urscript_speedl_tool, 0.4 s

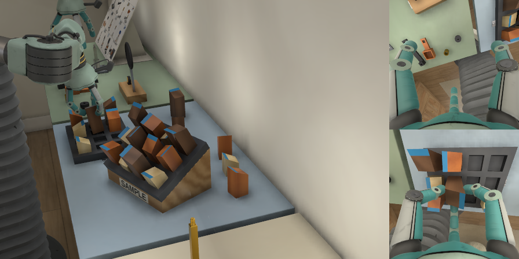R -333 577 1390, 11 98 18, -18 20 -96, 37, tips 0 -27 147, 24 14 146, -21 12 146. L -417 440 1667, 0 100 0, 48 0 -88, 142, tips 0 82 147, 71 -41 147, -71 -41 147. Base. Camera 681, -2 43 90, 100 5 0

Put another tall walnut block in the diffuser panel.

speedl(in_tool([-0.001, 0.003, 0.010, -0.13, -0.03, 0.00]), a=5) # right
rq_move(216) # right
set_thumb([0.000, 0.000, 0.000]) # right
set_index([0.000, 0.000, 0.000]) # right
set_middle([-0.004, 0.000, 0.004]) # right
speedl(in_tool([0.000, 0.000, 0.000, 0.00, 0.00, 0.00]), a=5) # left
rq_move(0) # left
set_thumb([0.000, 0.000, 0.000]) # left
set_index([0.000, 0.000, 0.000]) # left
set_middle([0.000, 0.000, 0.000]) # left
set_base([0.000, 0.000, 0.000])
